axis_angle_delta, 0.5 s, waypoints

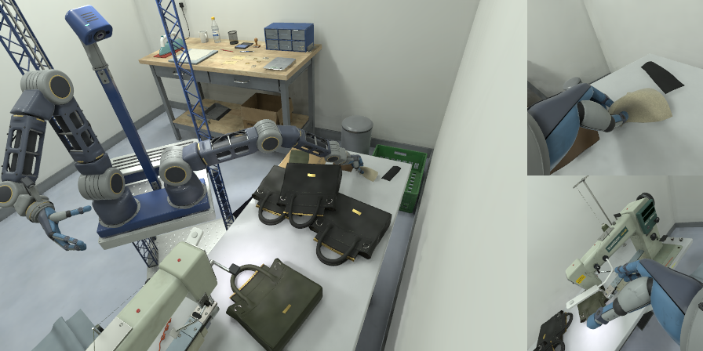R 525 -87 1153, 10 97 -23, 93 -17 -32, 81, tips 13 -10 103, 18 89 104, 3 90 105, -11 90 102. L 214 923 769, 37 35 -86, 67 -75 -1, 0, tips 17 -35 102, 14 -45 103, 5 -37 57, -8 -34 51. Camera 1159 300 1701, -76 13 -64, 26 96 -12

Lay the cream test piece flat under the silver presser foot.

right position: 0.0 0.0 0.0
left position: 0.0 -0.4 -1.3; rotation: -1.00 0.04 0.09 1.2; gripper: 5.5; thumb: -0.6 4.4 0.0; index: -0.2 -4.3 0.1; middle: 0.0 0.0 0.5; ring: 0.0 0.0 0.4
